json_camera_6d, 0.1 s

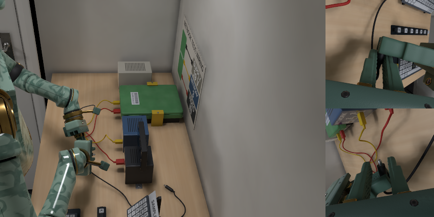R -251 161 1270, 9 1 100, -3 100 -1, 26. L -273 160 1277, 32 95 -3, -5 -1 -100, 11. Base. Camera 1064, 8 -77 -64
{"right": {"position": [-0.251, 0.161, 1.270], "rotation": [0.995, 0.026, -0.093, -0.027, 1.000, -0.007], "gripper": 0.026}, "left": {"position": [-0.273, 0.160, 1.277], "rotation": [0.945, -0.323, -0.044, -0.051, -0.012, -0.999], "gripper": 0.011}, "base": [0.000, 0.000, 0.000]}

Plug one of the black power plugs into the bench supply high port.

{"right": {"position": [-0.252, 0.161, 1.270], "rotation": [0.995, 0.027, -0.092, -0.028, 1.000, -0.008], "gripper": 0.026}, "left": {"position": [-0.273, 0.160, 1.277], "rotation": [0.945, -0.323, -0.045, -0.051, -0.012, -0.999], "gripper": 0.000}, "base": [0.000, 0.000, 0.000]}
